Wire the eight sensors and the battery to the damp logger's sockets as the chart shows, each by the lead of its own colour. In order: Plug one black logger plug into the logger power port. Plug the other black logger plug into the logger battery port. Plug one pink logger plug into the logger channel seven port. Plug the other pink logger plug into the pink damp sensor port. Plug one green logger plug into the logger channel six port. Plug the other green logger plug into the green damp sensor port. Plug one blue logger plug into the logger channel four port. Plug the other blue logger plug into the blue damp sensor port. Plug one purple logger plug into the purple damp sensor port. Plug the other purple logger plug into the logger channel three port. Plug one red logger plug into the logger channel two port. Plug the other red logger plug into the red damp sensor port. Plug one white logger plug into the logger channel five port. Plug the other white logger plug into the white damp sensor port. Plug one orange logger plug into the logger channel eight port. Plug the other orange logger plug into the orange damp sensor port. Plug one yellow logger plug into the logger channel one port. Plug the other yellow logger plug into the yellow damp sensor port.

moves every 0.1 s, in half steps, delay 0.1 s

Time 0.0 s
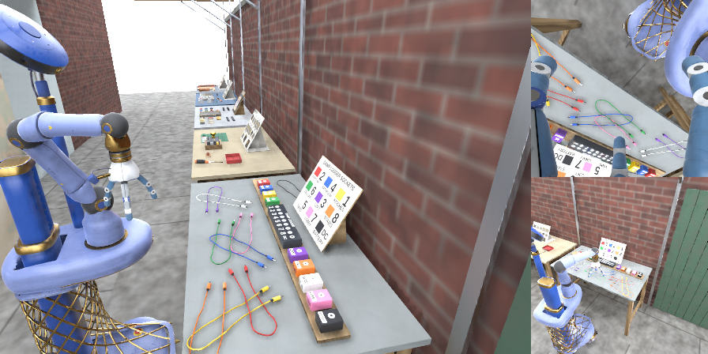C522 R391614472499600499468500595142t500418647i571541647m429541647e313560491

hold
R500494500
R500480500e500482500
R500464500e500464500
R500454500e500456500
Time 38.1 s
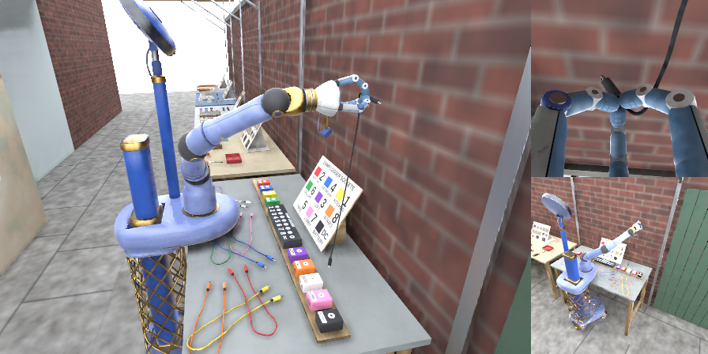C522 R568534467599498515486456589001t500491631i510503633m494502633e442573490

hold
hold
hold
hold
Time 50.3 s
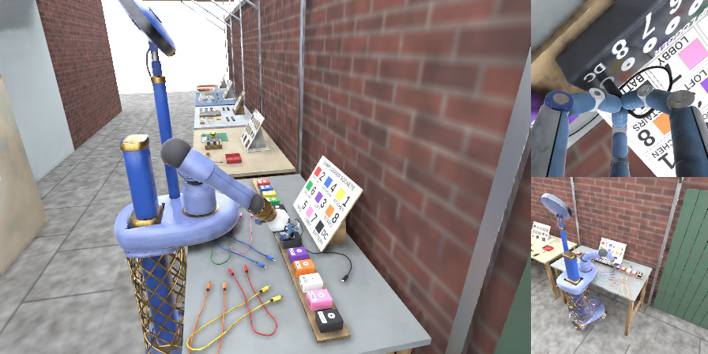C522 R523675528558571539554430548001t500493631i510505633m493504634e429576486

R500498500t500505495i486493488m515492487
Rt500498499i496499495m503499495
Rt500493501i503503498m494504498
Rt500493501i504504499m493505499
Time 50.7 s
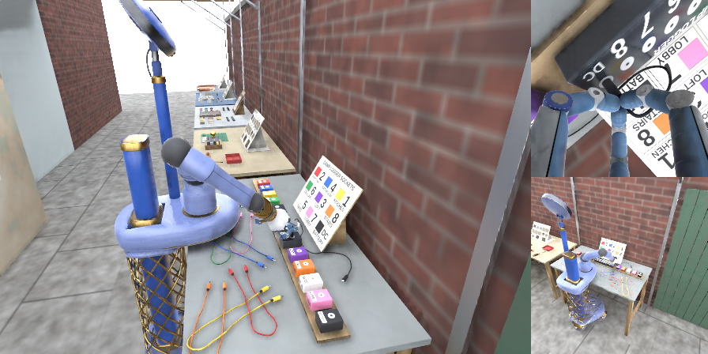C522 R524675528558572539554430548002t500491631i510504633m493503633e429576486

Ri504504500m493506500
Rt500498501i502502501m496503501
Rm499501501
Rt500497500i502502500m498501500
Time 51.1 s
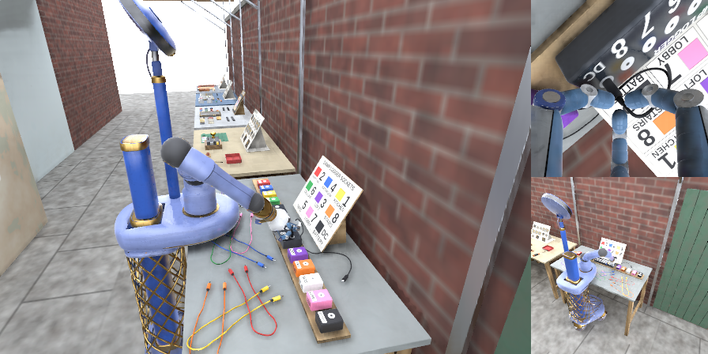C522 R523675528558572539554430548015t500485633i514508632m486508633e429576486

Rt500495500i504502500m496502500
Ri504502500
hold
R500498500
R498492498
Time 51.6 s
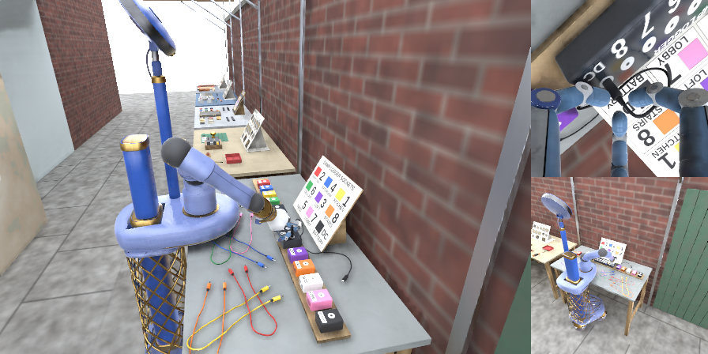C522 R523675528558572539554430548024t500480633i517510632m482510633e429576486

R497486495
R493472493500500502500
R492458486497502504500
R499442473497504507500
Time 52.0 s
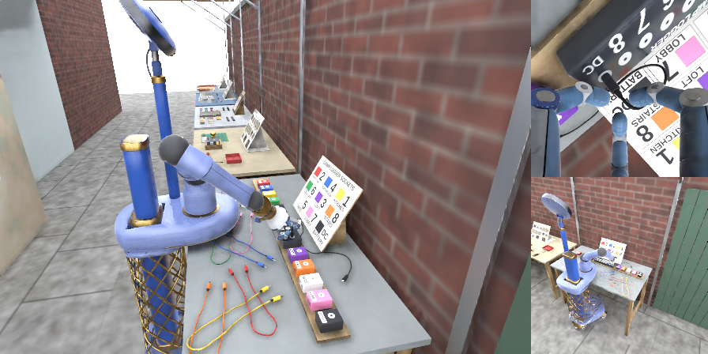C522 R522670527557572538555431548025t500480633i518510632m482510633e426571490

R510432461495506513500
R528434448493508523500e532430565
R547440438490510529500
R566452433488512528500
